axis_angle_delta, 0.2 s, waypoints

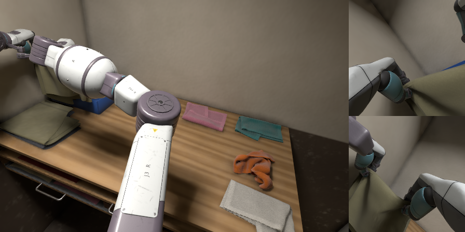R 965 195 298, 53 6 -84, 84 3 53, 3, tips 22 41 153, 30 64 155, 5 64 155. L 1026 391 300, 53 6 -84, -85 1 -53, 2, tips 23 -43 153, 31 -65 156, 7 -66 155. Base. Camera 104 -275 683, 81 -1 -58, 5 -100 9

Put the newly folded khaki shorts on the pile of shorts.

right position: 1.0 -0.5 -0.9; rotation: -0.09 -0.91 -0.41 1.2; gripper: 0.0; thumb: 0.4 3.7 -1.5; index: -0.1 -2.7 -1.3; middle: 0.2 -1.1 -0.7
left position: 1.0 -0.3 -1.0; rotation: 0.22 -0.98 0.00 1.4; gripper: 0.0; thumb: 0.3 -3.7 -1.6; index: -0.4 2.7 -1.3; middle: 0.0 1.1 -0.6
base: 0.0 0.0 0.0
